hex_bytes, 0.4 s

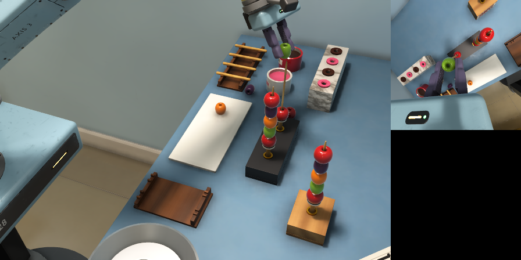R 139 496 756, 37 83 -41, -75 0 -66, 23. Camera 740, -4 68 73, 100 5 0

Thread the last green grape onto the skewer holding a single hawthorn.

7BF80590E800800800B06
